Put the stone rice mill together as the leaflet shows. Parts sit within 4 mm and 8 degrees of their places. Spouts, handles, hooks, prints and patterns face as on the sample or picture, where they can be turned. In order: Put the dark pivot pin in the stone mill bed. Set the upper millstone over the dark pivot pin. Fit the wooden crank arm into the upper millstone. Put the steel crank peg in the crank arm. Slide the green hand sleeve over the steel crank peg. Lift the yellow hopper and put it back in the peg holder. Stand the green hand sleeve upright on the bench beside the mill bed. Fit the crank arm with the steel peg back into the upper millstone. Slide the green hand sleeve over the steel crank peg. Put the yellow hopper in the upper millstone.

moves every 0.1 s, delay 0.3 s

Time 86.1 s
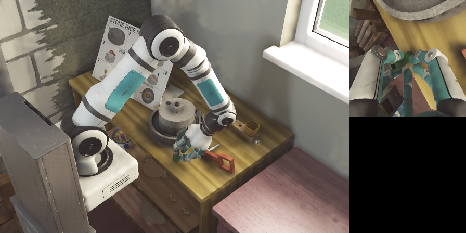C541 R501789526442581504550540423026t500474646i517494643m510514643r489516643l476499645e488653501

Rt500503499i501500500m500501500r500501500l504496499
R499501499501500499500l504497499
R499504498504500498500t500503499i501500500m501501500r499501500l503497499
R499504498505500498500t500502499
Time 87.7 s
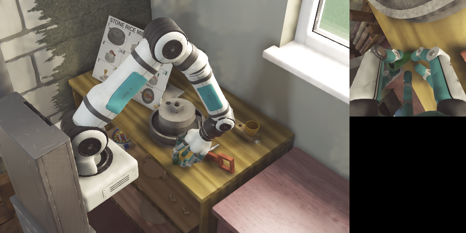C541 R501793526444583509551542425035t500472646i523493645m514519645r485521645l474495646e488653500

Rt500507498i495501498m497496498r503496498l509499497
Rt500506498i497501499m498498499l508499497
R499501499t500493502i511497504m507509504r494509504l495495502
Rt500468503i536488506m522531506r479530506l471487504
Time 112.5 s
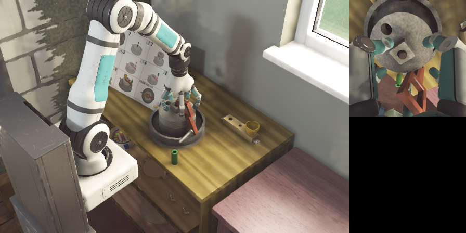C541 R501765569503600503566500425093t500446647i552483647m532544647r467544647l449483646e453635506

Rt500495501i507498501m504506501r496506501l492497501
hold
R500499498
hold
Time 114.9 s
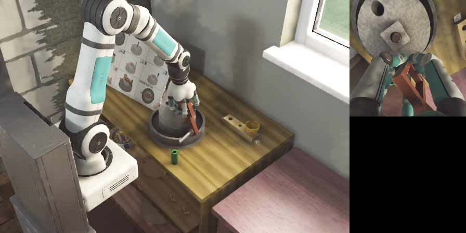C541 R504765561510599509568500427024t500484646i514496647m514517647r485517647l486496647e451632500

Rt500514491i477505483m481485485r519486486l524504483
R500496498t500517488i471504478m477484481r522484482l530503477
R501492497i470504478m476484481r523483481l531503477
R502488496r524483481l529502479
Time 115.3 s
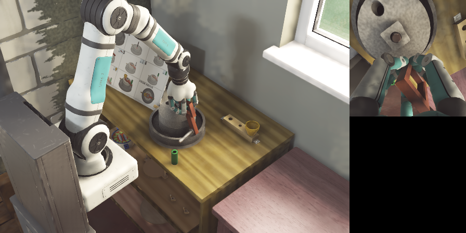C541 R504765561510599509568500427011t500490644i513499645m513507645r487508645l487499645e451632500

R503485494i472503479m475484480r524483480
R505482488500499500500i471502479r525483480l529502478
R508483480500498501500m474485480r525484480
R511488473501495503500
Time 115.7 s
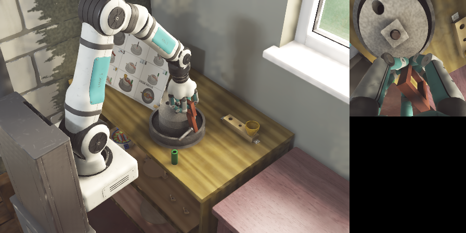C541 R505761560510599509568500427010t500490644i512498645m513507645r487509645l487497645e449631497

R513494469501492504500
R513498467501490505500i471501479m473486481r526484480l530501478
R513498467502489505500
R512498467502488505500i471500479m472487480r527485479l530500478
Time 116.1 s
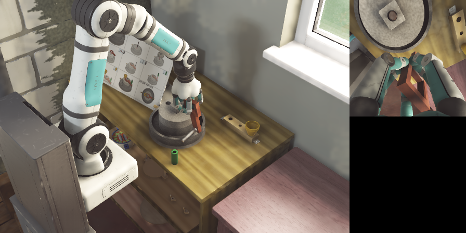C541 R509756550505599511573504432010t500490644i512498645m513507645r487509645l487497645e447629490

R512498467502488505500
R513499467502489505500i470499479m471487480r528486479
R513500467502489505500
R512503468502489505500i470498479m471488480r529486479l531499478
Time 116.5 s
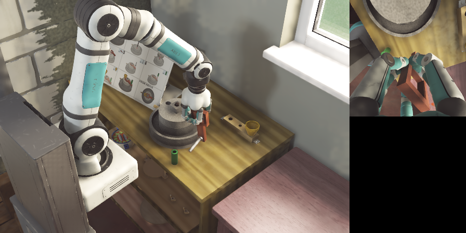C541 R513756537496599514582511444010t500490644i512498645m512507645r487508645l487497645e449629487

R511507470503489505500
R510514473503490504500t500516489i470497478m470489479l531498477
R509521477503491504500
R506525484502494502500m469489479r530487479
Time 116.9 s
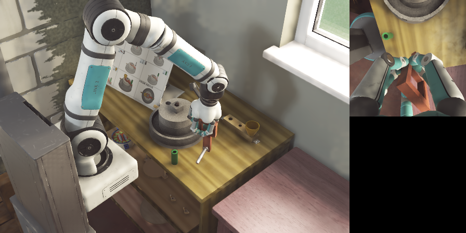C541 R519758522485597518590521461010t500490644i512498645m512507645r487509645l487497645e456630484

R503525490500497501500
R501520494i469496478m468490479r531488478l531498477
R500513497
R499505499500500499500
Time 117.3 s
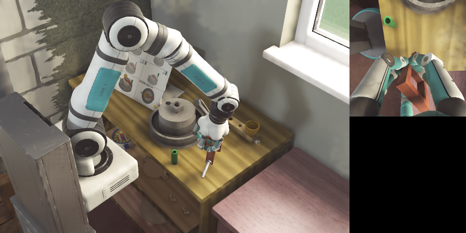C541 R522768515479596519592526471010t500490644i512497645m512507645r487508645l487496645e467634485

Ri469495478m467491479r532488478l532497477
hold
R500499499i469494478r533489478l532496477
R500500499500500499500
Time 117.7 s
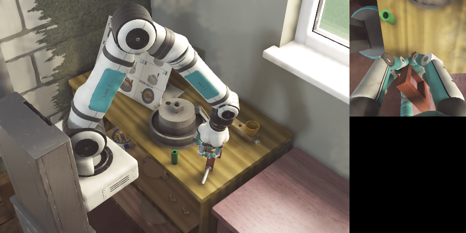C541 R522772514479596519592526471010t500490644i512497645m512507645r487509645l487496646e469636485

R498502500498500495500i469494478
R495504501497500491500
R495506500498500493500
R498506497501500496500
R499505495503500498500
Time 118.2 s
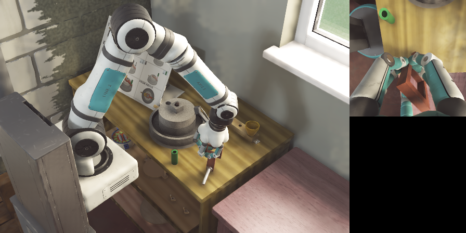C541 R522773514484597517593521471010t500490644i512497645m512507645r487509645l487496646e467635485

R498502494505500498500l532495476
R498501493506500498500
R497501493507500498500
R497501493507500498500t500516488i477514480m470489479r532484476l524515479
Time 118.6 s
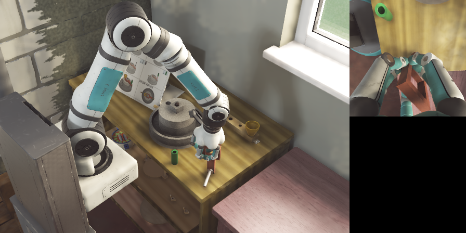C541 R521776514490598519594516471010t500490644i512496645m512507645r487508645l487495646e466634484

R497501493506500498500
R499501495504500499500t500515489l524513480
Rt500512492i476509481l524508481
Ri476509481
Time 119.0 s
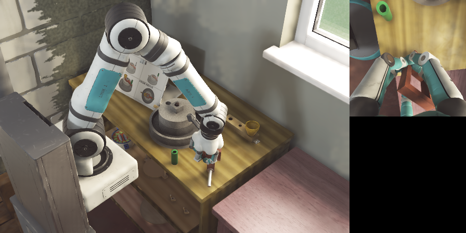C541 R520776511493596528595515472008t500493642i509495643m511506644r487511646l491496644e466634481

R499500500m470489480
Rt500509493i481507486m477489484r525483481l519506486
Rt500503498i493502496m493496496r508494495l507502496
R500500499t500499500i499500500m499500500r500500501l500499500
Ri500500499m500501500r500501500
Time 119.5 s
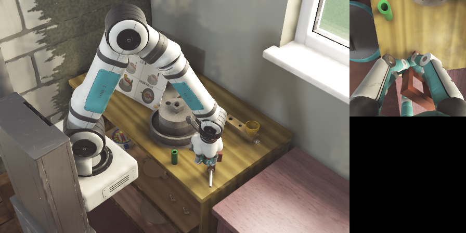C541 R520776510493595530595515473008t500495641i509496643m511507644r487512646l491498643e466634481

Rt500500499i500500499l500500499
Rt500500499m499501499r500501499
Rt500498499i501500499m500502499r499503499l499500499
Rt500491502i506499501m501507500r498507500l494498501
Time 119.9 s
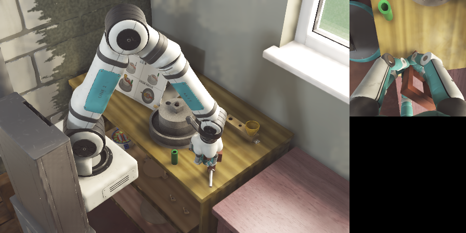C541 R520776510493595530595515473013t500493642i513495644m514508645r485513647l487496645e466634481

Rt500485504i511497502m504513501r496512500l489496502
Rt500481504i514496502m506518501r496512500l486495502
R499499500t500483502i514496501m506515501r495511500l486495501
Rt500485501i514496501m506511501r494509501l486495501
Rt500487501i513496501m506509501r494509501l487496501
